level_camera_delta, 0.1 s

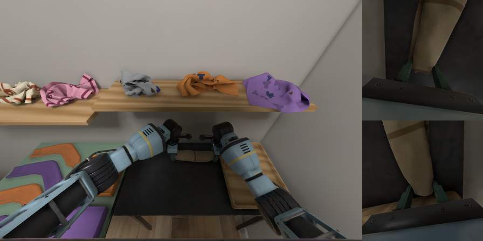R 187 608 378, 0 100 0, 2 0 100, 48. L -43 605 385, -1 100 0, 0 0 -100, 50. Base. Head 0 42. Camera 621, 0 67 74, 100 0 0

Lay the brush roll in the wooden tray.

R500501500499500500497 L500501500500500500497 B500500500
